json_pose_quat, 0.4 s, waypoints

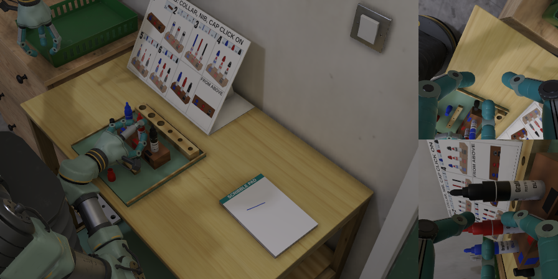R 506 74 103, 96 24 -12, -22 46 -86, 39, tips 0 -27 146, 23 13 146, -24 14 146. L 436 406 219, 0 0 -100, 51 86 0, 40, tips 0 28 147, 24 -14 146, -24 -14 147. Base. Camera -2 -765 1065, 47 51 -72, 74 -67 1
{"right": {"position": [0.506, 0.074, 0.103], "rotation": [0.611, -0.452, 0.597, -0.258], "gripper": 0.039, "thumb": [0.000, -0.027, 0.146], "index": [0.023, 0.013, 0.146], "middle": [-0.024, 0.014, 0.146]}, "left": {"position": [0.436, 0.406, 0.219], "rotation": [0.000, 0.266, 0.964, 0.000], "gripper": 0.040, "thumb": [0.000, 0.028, 0.147], "index": [0.024, -0.014, 0.146], "middle": [-0.024, -0.014, 0.147]}, "base": [0.000, 0.000, 0.000]}

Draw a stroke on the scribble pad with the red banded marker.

{"right": {"position": [0.516, 0.077, 0.096], "rotation": [0.611, -0.452, 0.596, -0.258], "gripper": 0.038, "thumb": [0.000, -0.026, 0.146], "index": [0.022, 0.013, 0.147], "middle": [-0.023, 0.013, 0.146]}}
